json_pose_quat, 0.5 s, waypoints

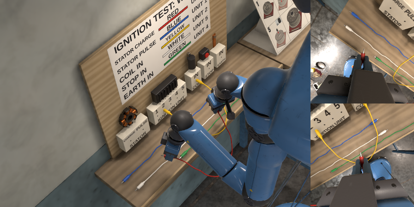R 445 -27 992, 32 -10 -94, -36 -93 -2, 11. L 445 246 990, 25 12 -96, 43 -90 0, 11. Base. Camera -299 869 2397, 51 -41 -75, -73 -67 -12
{"right": {"position": [0.445, -0.027, 0.992], "rotation": [0.022, 0.969, -0.182, 0.167], "gripper": 0.011}, "left": {"position": [0.445, 0.246, 0.990], "rotation": [0.031, -0.965, -0.219, -0.138], "gripper": 0.011}, "base": [0.000, 0.000, 0.000]}

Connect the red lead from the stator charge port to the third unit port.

{"right": {"position": [0.561, 0.024, 0.970], "rotation": [0.001, 0.990, -0.020, 0.139], "gripper": 0.000}, "left": {"position": [0.561, 0.263, 0.969], "rotation": [0.003, -0.990, -0.022, -0.137], "gripper": 0.000}}
